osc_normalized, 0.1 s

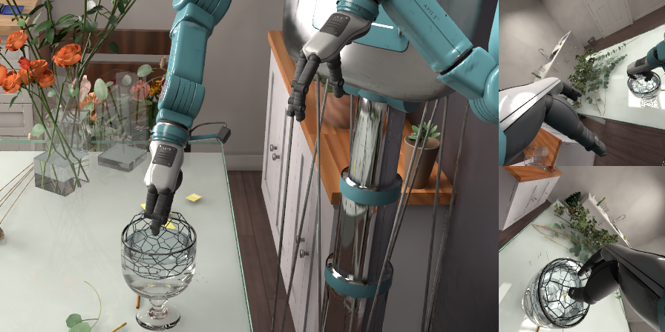R 475 -137 201, 11 -4 -99, 88 47 8, 17, tips 16 23 124, 16 67 125, 6 45 66. L 345 74 455, 0 0 -100, -100 0 0, 96, tips 15 12 123, 21 -106 124, 4 -106 125. Camera 1351 728 927, -71 -55 -44, -63 77 6

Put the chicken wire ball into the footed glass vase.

[0.003, 0.005, -0.046, 0.000, 0.000, 0.000, 0.95, 0.000, 0.000, 0.000, 0.000, 0.000, 0.000, 0.000, 0.000, 0.000, 0.000, 0.000, 0.000, 0.000, 0.000, 0.000, -1.00, 0.000, 0.000, 0.000, 0.000, 0.000, 0.000, 0.000, 0.000, 0.000]
